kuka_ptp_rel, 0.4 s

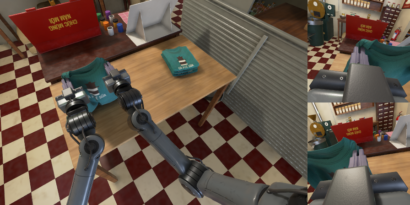R joints 23 -7 -16 94 19 -27 -8, 730 -125 1073, 100 1 0, 1 -100 0, 4. L joints 33 0 -40 87 38 -31 3, 729 47 1073, 100 0 0, 0 -100 0, 4. Torso joints 385. Base. Head -32 56. Camera 220 -38 1506, 47 -30 -83, -53 -85 0

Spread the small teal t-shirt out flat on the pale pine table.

R: PTP_REL {A1 -4.35, A2 0.58, A3 -0.91, A4 2.88, A5 0.45, A6 1.58, A7 -0.20}
R: GRIP(1.1)
L: PTP_REL {A1 -3.68, A2 1.04, A3 -1.49, A4 2.84, A5 2.06, A6 1.46, A7 -0.92}
L: GRIP(0.9)
